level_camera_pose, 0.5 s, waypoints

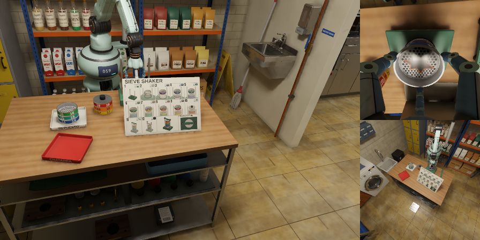R -217 739 1462, 0 100 0, 96 0 -27, 99, tips 0 -59 147, 48 27 147, -50 29 147. Base. Camera 879, 5 57 82, 100 -8 0
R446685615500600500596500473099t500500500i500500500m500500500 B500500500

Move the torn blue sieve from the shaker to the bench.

R434678630500600501596500473084t500517499i476488497m524487498
